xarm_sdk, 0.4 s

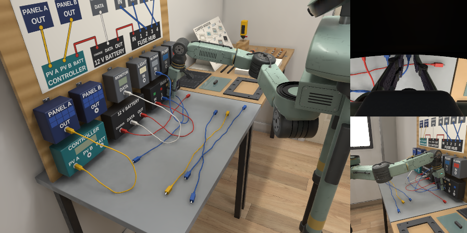R 821 -252 67, 25 0 -97, 0 -100 0, 24. Base. Camera 174 795 648, 45 -73 -51, -87 -49 -6
arm.set_servo_cartesian([821.2, -251.5, 67.2, 179.8, -14.4, -0.2])
arm.set_gripper_position(171)
base.move(0.0, 0.0, 0.0)

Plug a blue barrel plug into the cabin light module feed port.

arm.set_servo_cartesian([777.7, -249.0, 102.1, 179.8, -14.4, 1.8])
